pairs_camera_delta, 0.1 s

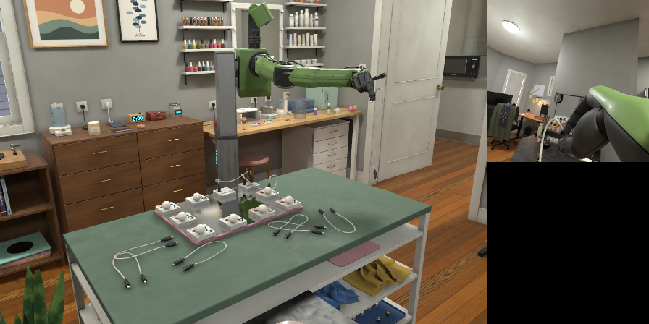R 428 -222 1288, 9 80 -59, -47 -49 -74, 0, tips 15 37 124, 16 59 125, 7 44 65, -10 42 58. Base. Camera 1415, -2 -96 -29

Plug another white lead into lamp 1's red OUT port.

position x=-16 y=+0 z=+2 rotation rx=+0.1 ry=+5.9 rz=-2.3 thumb thumb_x=+2 thumb_y=+5 thumb_z=-2 index index_x=+0 index_y=-6 index_z=-2 middle middle_x=+0 middle_y=+0 middle_z=+0 ring ring_x=+0 ring_y=+0 ring_z=+0 | base forward=+0 left=+0 turn_left=+0.0
